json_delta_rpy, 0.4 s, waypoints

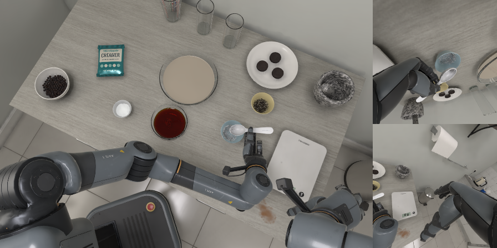R 618 3 406, 0 0 -100, 100 0 0, 96, tips 17 -13 122, 29 106 123, 6 107 125, -18 107 121. L 624 239 93, 41 91 -6, -11 11 99, 0, tips 17 -40 123, 24 -56 124, 6 -54 123, -14 -43 57. Camera 364 108 1053, 6 23 -97, 95 -32 -1

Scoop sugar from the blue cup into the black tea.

{"right": {"position": {"x": 0.2, "y": -0.1, "z": -0.1}}, "left": {"position": {"x": -5.7, "y": 4.6, "z": 5.7}, "rotation": {"roll": 0.0, "pitch": 0.0, "yaw": 1.0}, "thumb": {"thumb_x": 1.2, "thumb_y": -11.9, "thumb_z": -4.1}, "index": {"index_x": 0.0, "index_y": 6.3, "index_z": -2.4}, "middle": {"middle_x": 0.0, "middle_y": 5.5, "middle_z": -2.8}, "ring": {"ring_x": 0.2, "ring_y": 0.2, "ring_z": 0.4}}}
